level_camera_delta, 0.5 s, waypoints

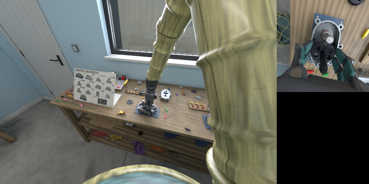R 86 547 518, 0 100 1, 32 -1 95, 71. Base. Camera 618, 0 62 79, 100 0 0

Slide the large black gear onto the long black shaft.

R500506499500500500514 B501500500
